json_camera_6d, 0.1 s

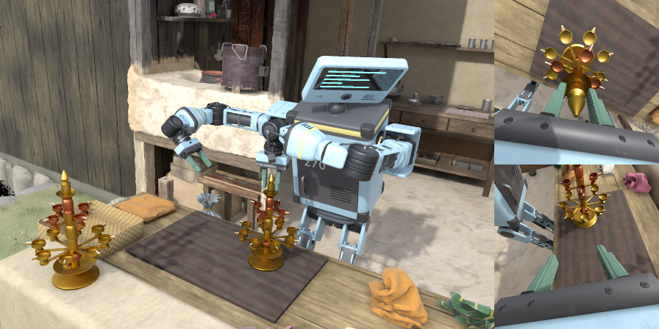R -178 8 1639, 62 78 -8, -47 29 -84, 68. L 86 76 1455, -5 94 34, -94 -16 31, 37. Base. Camera 900, 5 -94 -34
{"right": {"position": [-0.178, 0.008, 1.639], "rotation": [0.632, -0.552, -0.544, -0.467, 0.288, -0.836], "gripper": 0.068}, "left": {"position": [0.086, 0.076, 1.455], "rotation": [-0.349, 0.304, -0.886, -0.936, -0.159, 0.314], "gripper": 0.037}, "base": [0.000, 0.000, 0.000]}

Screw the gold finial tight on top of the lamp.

{"right": {"position": [-0.178, 0.007, 1.639], "rotation": [0.632, -0.551, -0.544, -0.468, 0.288, -0.835], "gripper": 0.068}, "left": {"position": [0.086, 0.076, 1.455], "rotation": [0.113, 0.345, -0.932, -0.993, -0.002, -0.122], "gripper": 0.037}, "base": [0.000, 0.000, 0.000]}
